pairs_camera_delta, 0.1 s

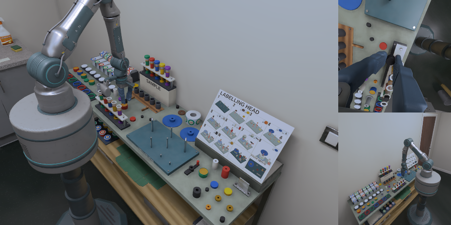R -266 -68 1513, -1 80 60, -75 39 -53, 20. Base. Camera 1902, 2 -80 -60

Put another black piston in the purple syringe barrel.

position x=-34 y=-19 z=-15 rotation rx=-0.2 ry=-0.2 rz=+0.2 grip=-2 | base forward=+0 left=+0 turn_left=+0.0
